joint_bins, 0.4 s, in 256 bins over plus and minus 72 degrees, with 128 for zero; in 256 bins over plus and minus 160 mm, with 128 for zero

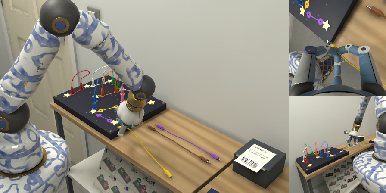R joints 50 27 20 120 25 49 41, 409 -84 66, 7 50 -86, 2 -87 -50, 5, tips 0 -9 131, 9 4 133, -11 5 133. Torso joints 544. Base. Camera -247 -901 788, 59 64 -50, 72 -69 -2

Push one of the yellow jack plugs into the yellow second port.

104 101 130 133 108 109 150 0 128 128 128 128 128 128 128 128 128 128 128 128 128
